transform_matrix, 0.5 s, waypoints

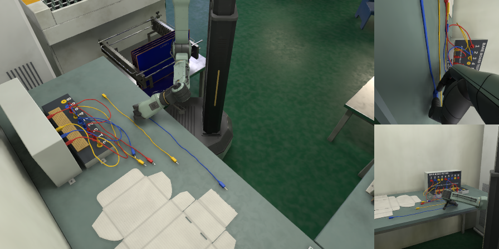R 279 367 768, 58 -54 -61, 69 73 0, 8, tips 22 37 129, 24 76 130, 8 53 90, -13 48 80. Base. Camera 28 1259 1761, 1 -63 -78, -100 -2 0
matrix: -0.447 0.685 0.575 0.279 0.421 0.728 -0.541 0.367 -0.790 0.000 -0.614 0.768; gripper: 0.008; thumb: 0.022 0.037 0.129; index: 0.024 0.076 0.130; middle: 0.008 0.053 0.090; ring: -0.013 0.048 0.080
base: 0.000 0.000 0.000

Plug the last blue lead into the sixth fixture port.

matrix: -0.453 0.678 0.580 0.278 0.417 0.736 -0.534 0.366 -0.788 0.000 -0.616 0.767; gripper: 0.001; thumb: 0.022 0.043 0.129; index: 0.023 0.072 0.130; middle: 0.008 0.053 0.089
base: 0.000 0.000 -0.001
